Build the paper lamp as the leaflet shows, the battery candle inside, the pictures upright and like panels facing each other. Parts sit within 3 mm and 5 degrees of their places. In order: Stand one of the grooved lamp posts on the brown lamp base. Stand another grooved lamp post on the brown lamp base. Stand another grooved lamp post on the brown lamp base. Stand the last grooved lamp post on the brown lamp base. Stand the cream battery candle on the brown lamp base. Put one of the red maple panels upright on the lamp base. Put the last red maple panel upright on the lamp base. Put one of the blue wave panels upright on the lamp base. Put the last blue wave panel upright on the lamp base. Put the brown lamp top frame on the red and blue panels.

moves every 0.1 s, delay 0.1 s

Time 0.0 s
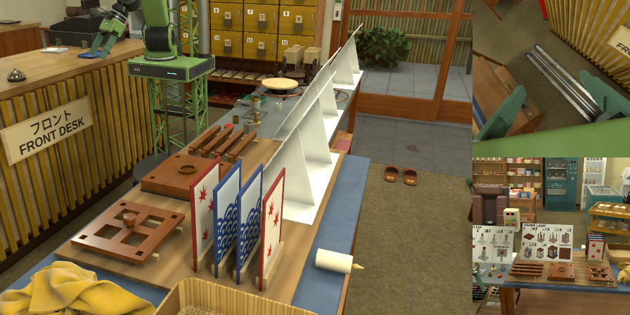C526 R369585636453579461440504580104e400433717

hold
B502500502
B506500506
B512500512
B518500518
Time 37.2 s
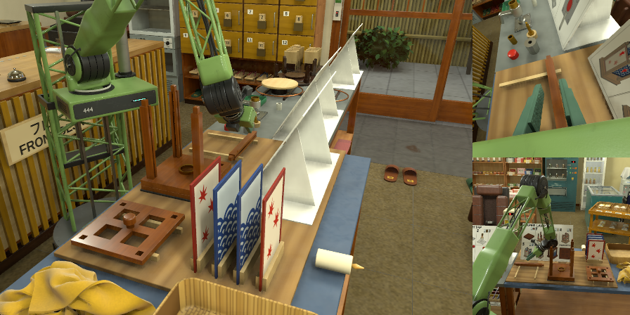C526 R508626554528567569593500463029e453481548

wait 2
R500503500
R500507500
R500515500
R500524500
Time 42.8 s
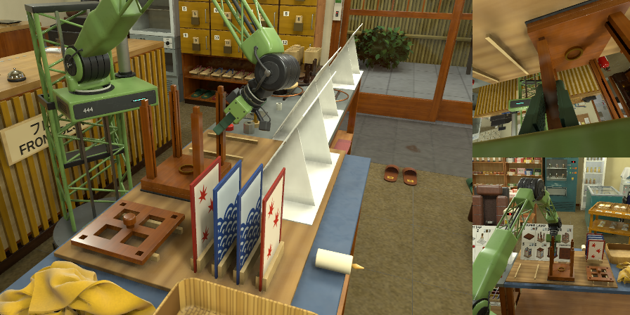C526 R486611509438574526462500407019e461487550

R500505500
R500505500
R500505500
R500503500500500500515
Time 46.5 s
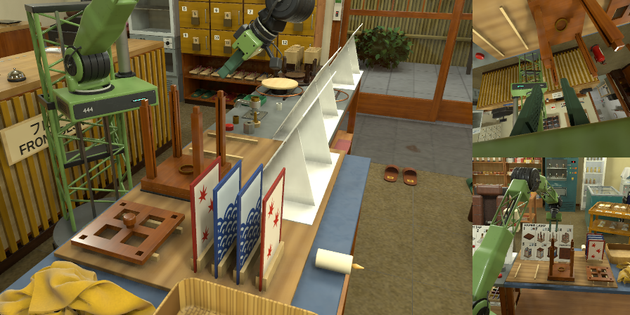C526 R490570507438574525462500407034e452472559

R500488500e500488500
R500480500e500481500
R500476500e499478500
R500476500e499478500
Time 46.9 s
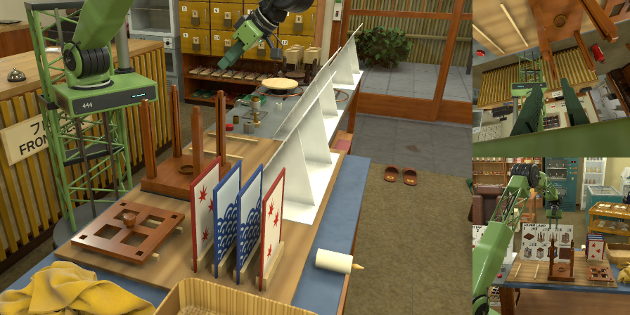C526 R491564507438574525462500407034e452467559

R500478500e500479500
R500480500e500480500
R500480500e500481500
R500483500e501482499
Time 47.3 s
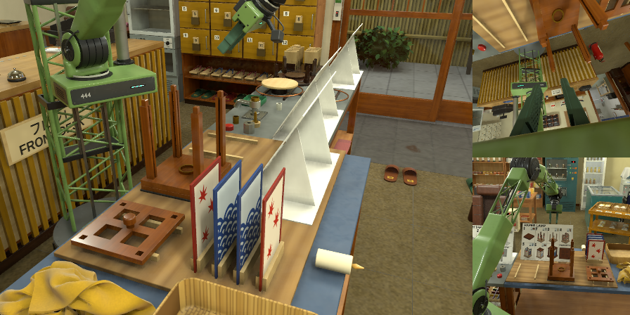C526 R491554507438574525462500407034e452458559

R500491500e502486498
hold
hold
hold
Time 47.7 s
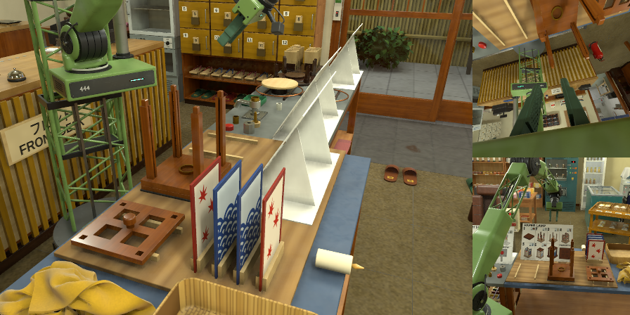C526 R491551507438574525462500407034e453452559

hold
hold
B502498503
B505492510
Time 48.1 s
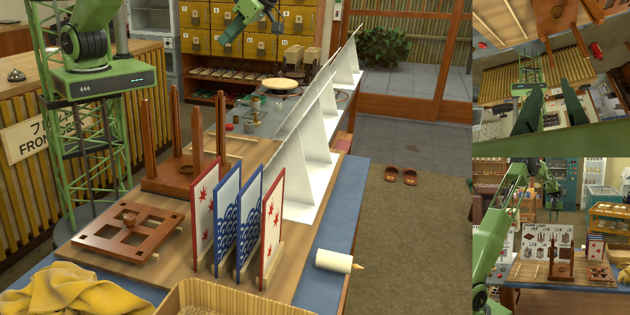C526 R491551507438574525462500407034e452452559

R500500500 B509483519
B514475529
B519467538
B521460546
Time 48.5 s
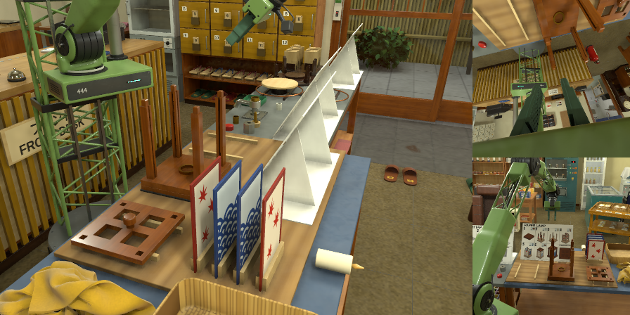C526 R495550508436574522468500405034e454452558

B522453553
B523447558
B523442561
B520439563
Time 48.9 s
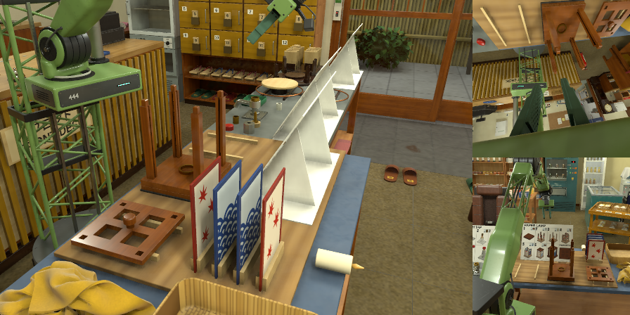C526 R509551513434574510485500401034e459452555

B517437564
B514438563
B511440560
B507444556
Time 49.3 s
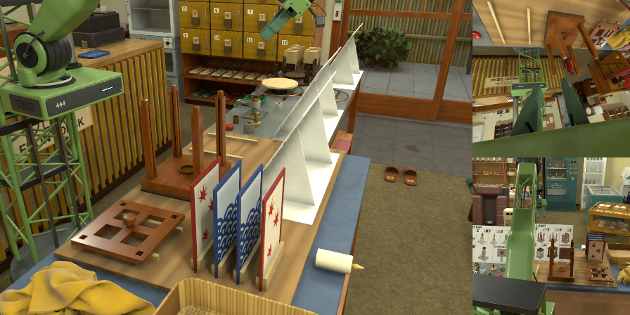C526 R516551521433574497505500400034e460452554

B503450551
B502457544
B501465536
B499474527
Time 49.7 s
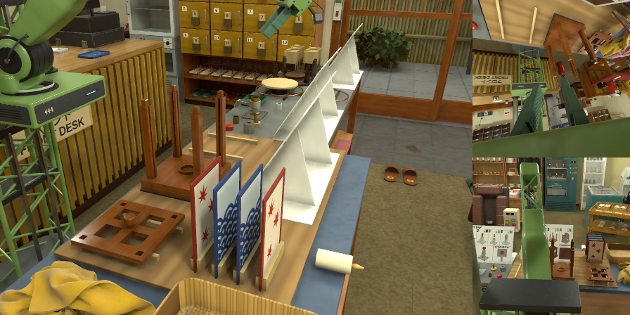C526 R517550531434574487519500402034e457452554

B498483518
B499492509
hold
hold
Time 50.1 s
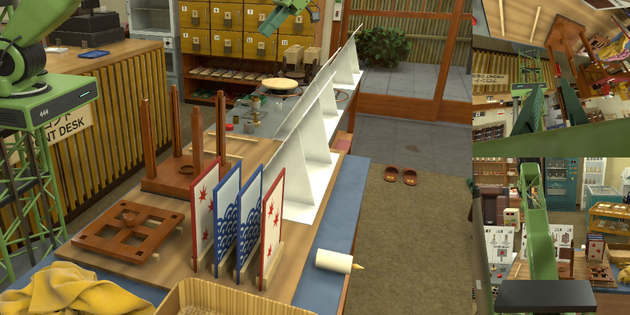C526 R516550534435574484524500403034e455452555

hold
hold
hold
R500501498500500500522
R501503494500501500500
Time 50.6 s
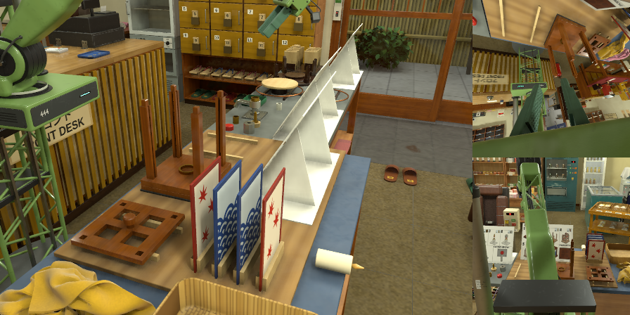C526 R516550534435574484524500403034e455452555

R504507486500502500500
R507511477500503500500
R512513466500505499500
R516514455500506498500
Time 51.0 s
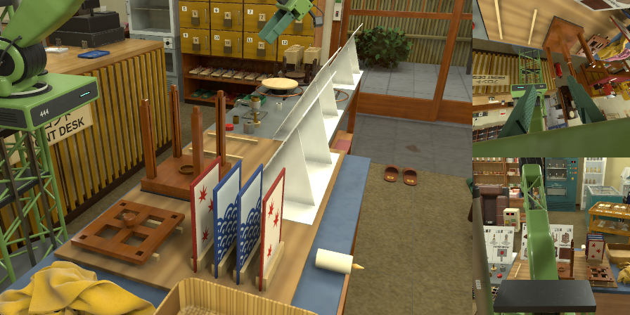C526 R518553528434574486521500402056e457455550

R519514448499507496500
R520512445499507495500
R520509443499507494500
R521510442498507494500
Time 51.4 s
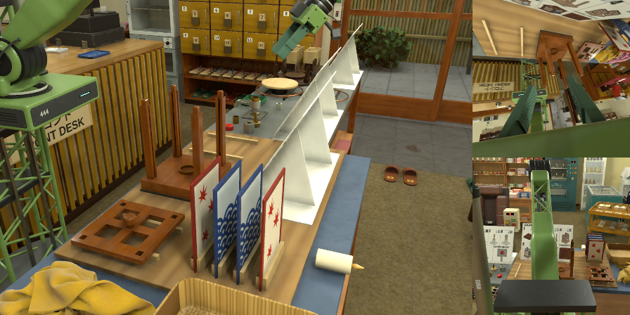C526 R526559507437577492511498401056e462464536

R521511442498506494500
R521512442498506494500
R519514442497506493500
R518516443497506493500
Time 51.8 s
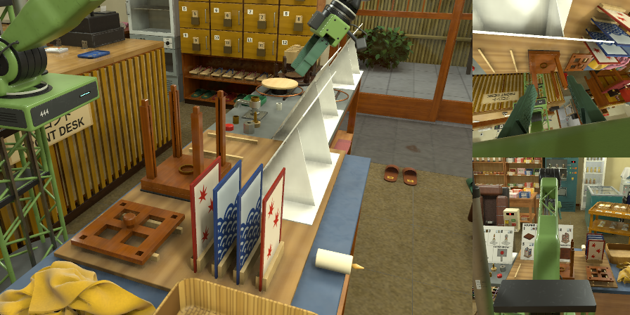C526 R535564481443582496500496400056e467476519

R517519443497506494500
R516524443497505494500
R514527444497505494500
R513528446497505495500
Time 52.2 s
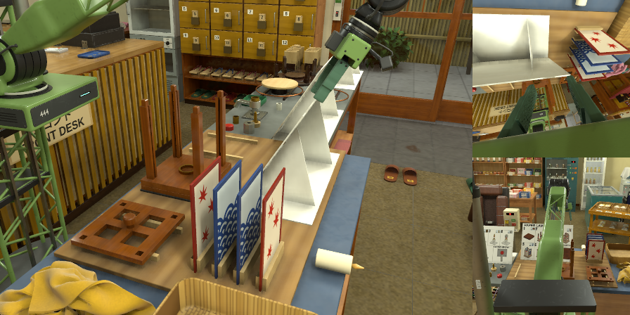C526 R542572456451587498490492401056e470492504

R512534447497505495500
R511538450497504495500
R508540453497504495500
R508545456498504495500
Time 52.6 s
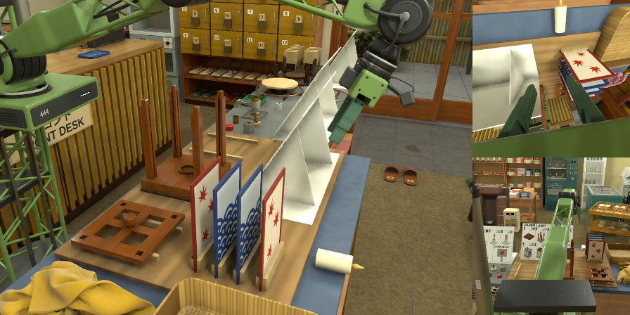C526 R547586433458591498482489402056e474514489

R508549461499503492500
R508552467500504488500
R508549477501506483500
R509548484502507480500
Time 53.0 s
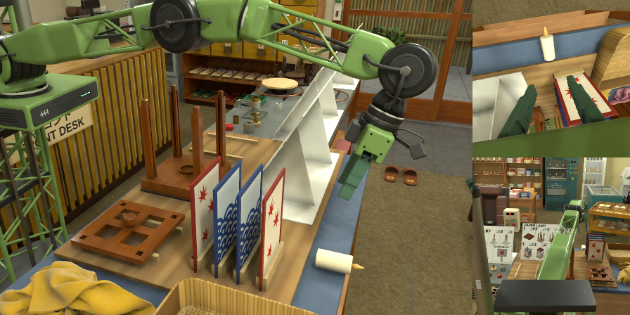C526 R550607415468595499475491404056e473533477

R506539492501506484500
R504532497501504491500
R503520500
R501510500
